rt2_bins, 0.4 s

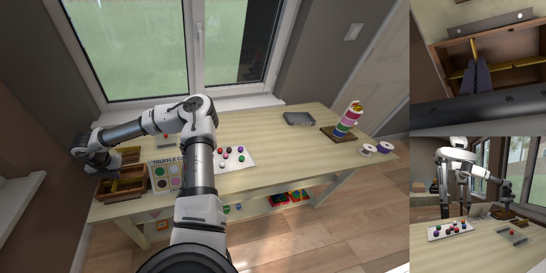R 704 240 808, 17 -1 -99, -5 -100 0, 2. Base. Camera 250 -22 1372, 71 -19 -68, -26 -97 0

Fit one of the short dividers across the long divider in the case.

0 127 129 122 126 122 128 255 128 128 128
